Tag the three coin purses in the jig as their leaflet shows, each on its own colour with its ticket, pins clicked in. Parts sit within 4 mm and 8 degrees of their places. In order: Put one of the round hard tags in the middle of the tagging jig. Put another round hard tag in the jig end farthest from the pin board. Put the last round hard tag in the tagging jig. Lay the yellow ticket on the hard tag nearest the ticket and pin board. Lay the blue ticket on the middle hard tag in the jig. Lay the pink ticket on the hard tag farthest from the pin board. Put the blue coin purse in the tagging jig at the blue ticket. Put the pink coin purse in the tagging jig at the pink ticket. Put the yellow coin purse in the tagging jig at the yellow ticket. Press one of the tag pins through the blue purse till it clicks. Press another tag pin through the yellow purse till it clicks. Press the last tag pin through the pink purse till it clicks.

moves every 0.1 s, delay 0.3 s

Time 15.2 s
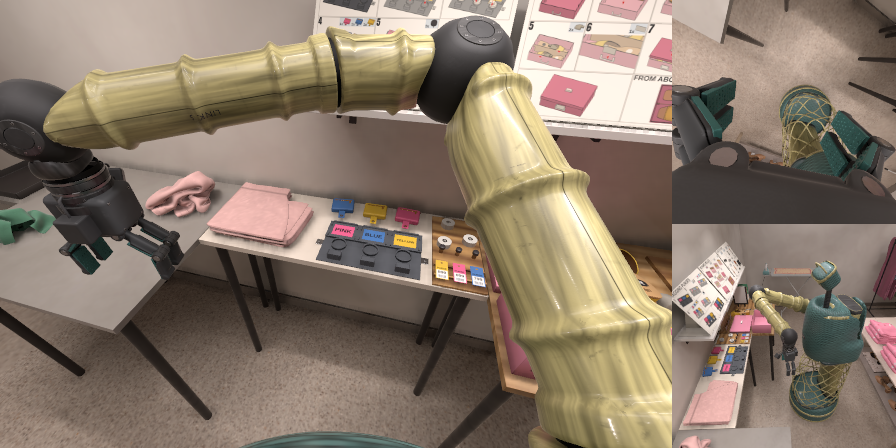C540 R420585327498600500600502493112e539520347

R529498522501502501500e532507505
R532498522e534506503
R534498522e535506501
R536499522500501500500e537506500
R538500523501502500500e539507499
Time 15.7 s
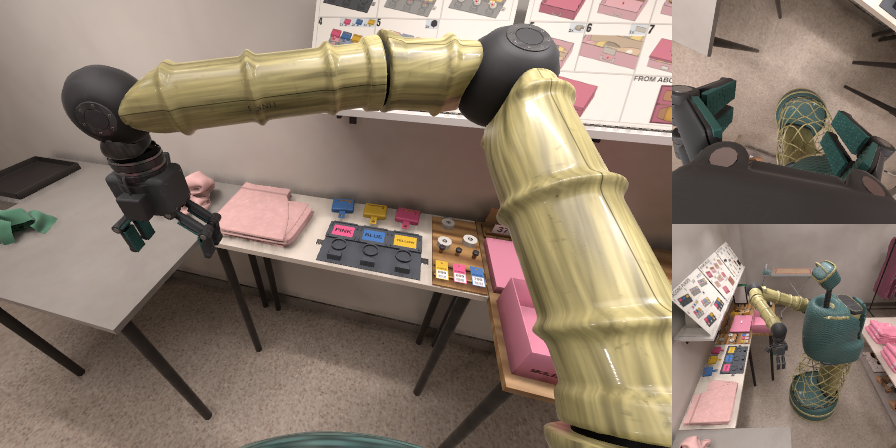C540 R434584338497600502600503491112e555523349

R540501522501502500500e540508498
R541502520500502500500e541509496
R543502520500502500500e542508494
R545504519500502499500e542510493
R546504517500502499500e542511492
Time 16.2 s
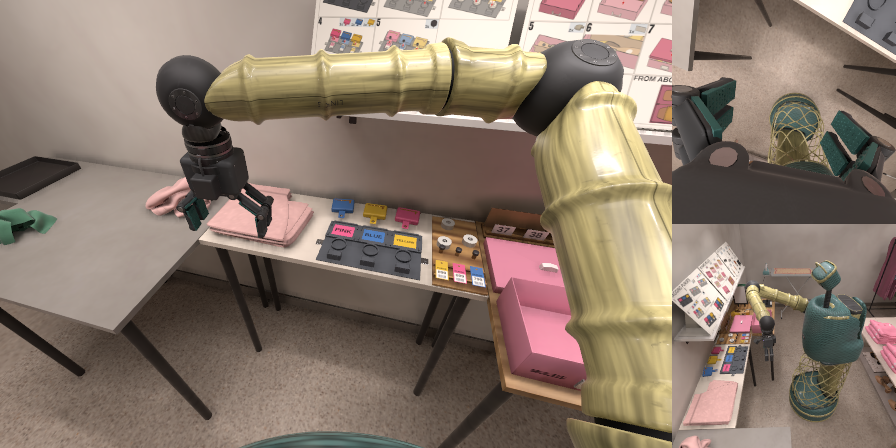C540 R454583350496600503599504489112e576527349

R546505515e542512490
R546506514500502499500e542512488
R547507512e541512486
R546508510500502499500e541513485
R546508508500502499500e540513483
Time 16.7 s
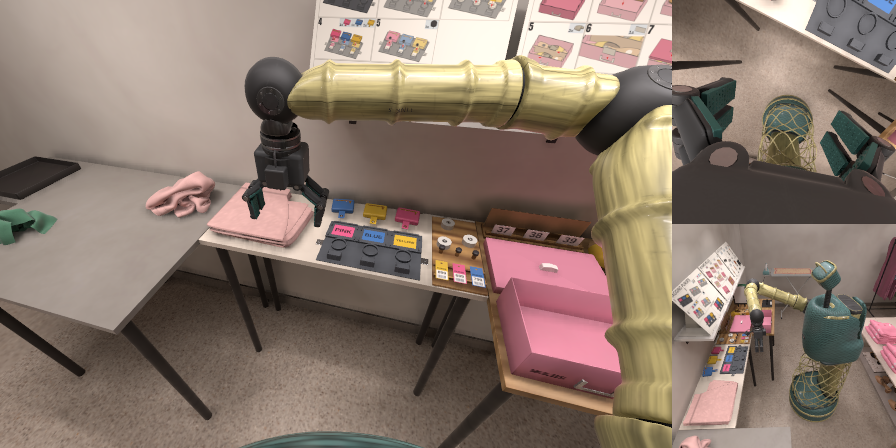C540 R479586360496600503599504486112e600533345

R546509506500502499500e538513482
R544509504500502499500e537513481
R543510503499502499500e535513480
R541510501499502499500e534513479
R540510499499502499500e531512479
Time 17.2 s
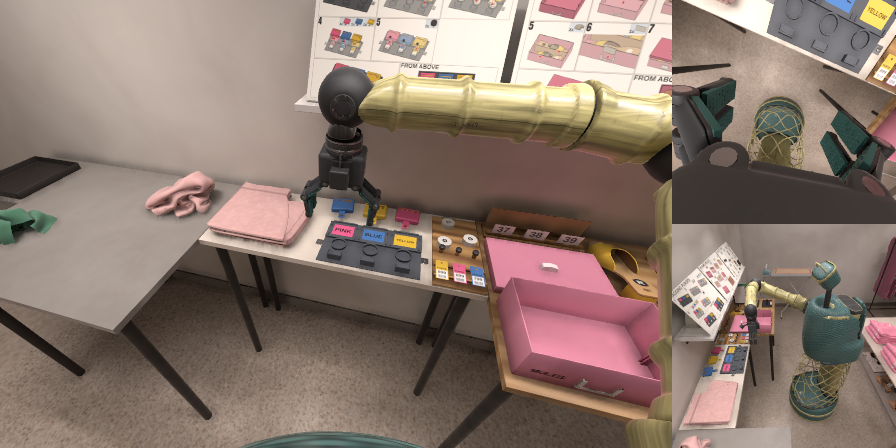C540 R505590366497600504598504482112e623540336

R538510498499502499500e529512479
R535509497e526511479
R533509496499501499500e525511479
R531509496499502499500e522510480
R528508495e520510481
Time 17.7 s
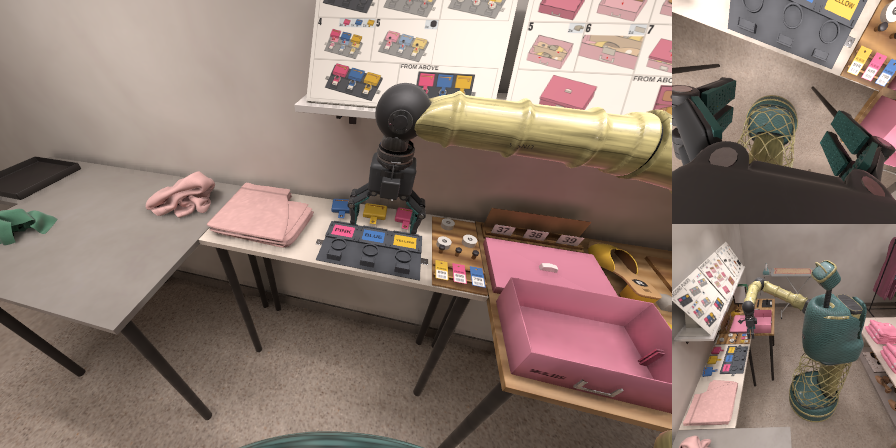C540 R527596366498600502598503478112e641548324

R525508495500501499500
R523507495499501499500
R520506495499501499500
R517505495
R515505495500501499500
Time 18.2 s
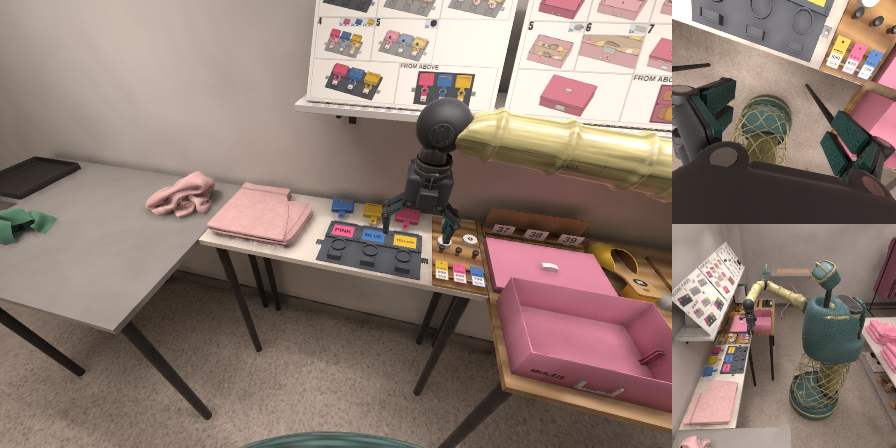C540 R544601364499600502597502476112e653553313

R512504496499501499500e509507491
R509503497
R506502498
R504501499
hold
